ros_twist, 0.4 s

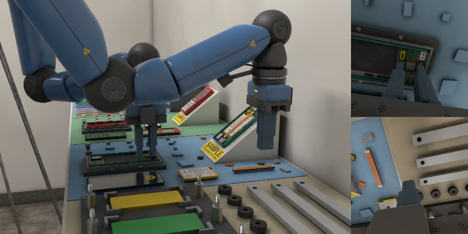R 569 -199 89, 0 0 -100, 0 -100 0, 0. L 356 4 25, 0 0 -100, 100 2 0, 21. Base. Camera 224 -891 314, 22 95 -22, 97 -23 0

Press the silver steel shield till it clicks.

right_twist: {linear: {x: 0.000, y: 0.000, z: 0.000}, angular: {x: 0.00, y: 0.00, z: 0.00}}
right_gripper: {position: 0.000}
left_twist: {linear: {x: -0.002, y: 0.017, z: 0.007}, angular: {x: 0.00, y: 0.00, z: 0.00}}
left_gripper: {position: 0.000}
cmd_vel: {linear: {x: 0.000, y: 0.000}, angular: {z: 0.000}}
